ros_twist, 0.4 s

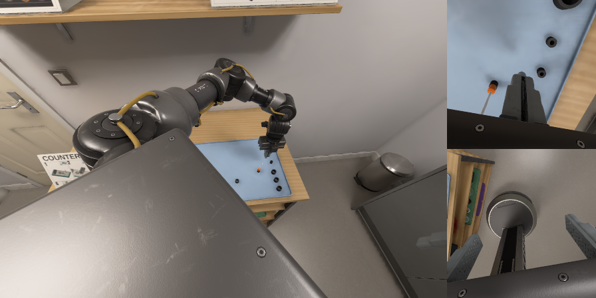R 409 -208 412, 0 0 -100, 0 -100 0, 110. L 551 278 84, 0 0 -100, 84 -54 0, 4. Base. Head 52 54. Camera 96 56 753, 37 46 -81, 78 -62 0

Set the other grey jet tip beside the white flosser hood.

right_twist: {linear: {x: 0.000, y: 0.000, z: 0.000}, angular: {x: 0.00, y: 0.00, z: 0.00}}
right_gripper: {position: 0.110}
left_twist: {linear: {x: -0.171, y: 0.156, z: 0.004}, angular: {x: 0.01, y: -0.01, z: 0.02}}
left_gripper: {position: 0.000}
cmd_vel: {linear: {x: 0.000, y: 0.000}, angular: {z: 0.000}}
head: {pan: 0.00, tilt: 0.00}
